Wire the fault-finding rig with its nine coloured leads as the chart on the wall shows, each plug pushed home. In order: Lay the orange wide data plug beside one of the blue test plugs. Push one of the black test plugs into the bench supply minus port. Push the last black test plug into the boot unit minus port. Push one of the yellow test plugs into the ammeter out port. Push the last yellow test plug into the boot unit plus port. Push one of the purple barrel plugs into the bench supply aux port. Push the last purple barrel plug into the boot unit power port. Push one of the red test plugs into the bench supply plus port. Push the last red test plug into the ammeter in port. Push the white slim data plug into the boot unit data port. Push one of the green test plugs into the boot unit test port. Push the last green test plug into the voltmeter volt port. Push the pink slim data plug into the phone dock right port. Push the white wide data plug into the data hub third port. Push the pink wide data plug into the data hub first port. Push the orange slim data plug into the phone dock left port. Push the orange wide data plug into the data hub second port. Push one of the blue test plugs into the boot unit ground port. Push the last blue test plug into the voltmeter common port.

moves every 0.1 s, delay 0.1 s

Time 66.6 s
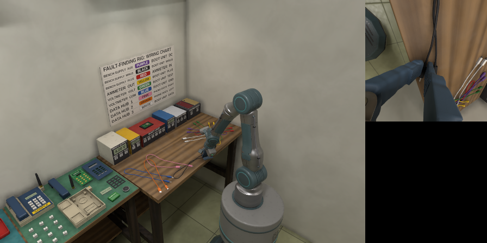C531 R533775589484591538466459584008e576639521

R482463495497491499500
R474459496496486498500
R467458496495481497500
R462457495495477497500
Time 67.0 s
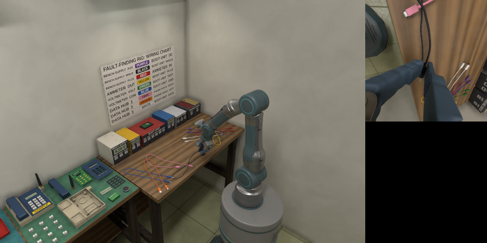C531 R525760588482593533454463581008e581637513

R460456495496474498500
R459456494499472500500
R459457492502471502500
R458458490504470503500
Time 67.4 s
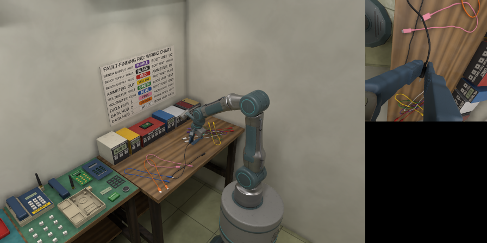C531 R508742586476595521427469560008e581637512

R460460489506470503500
R467468490506474503500
R477477492504481503500
R488487496502490503500
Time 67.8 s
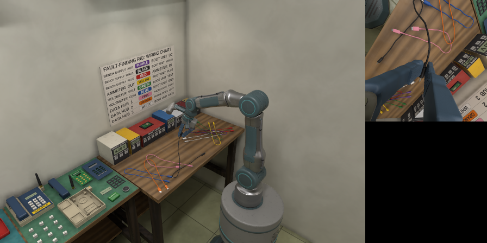C531 R491725582465593515409463519008e580637512

hold
hold
hold
R501499500500500500500
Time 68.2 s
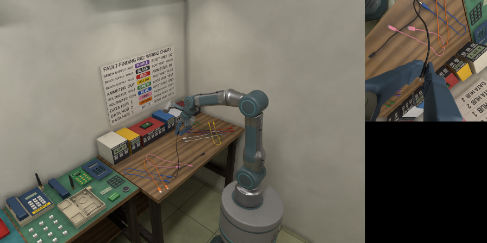C531 R489723581463592514409461514008e580637512

hold
R499492496501497501500
R496479491504492503500
R495464486507487505500
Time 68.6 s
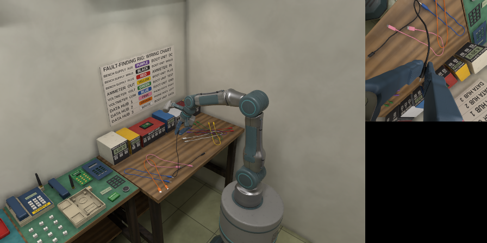C531 R488721580461591514409460510008e581637511

R494452483509483507500
R494445484511480507500
R495442486512480507500
R496442489512481507500
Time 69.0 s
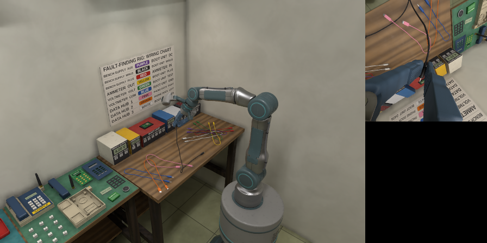C531 R485701574450585516414453481008e589637504

R497442490512482507500
R499442493513483507500
R500441495514484507500
R500441497514486507500
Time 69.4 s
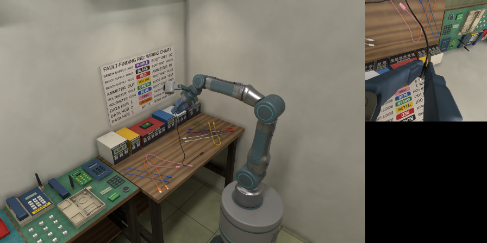C531 R484676570437576516428452450008e595637499

R501441498514487507500
R501441500515488507500
R502440502515490507500
R502441503515492506500
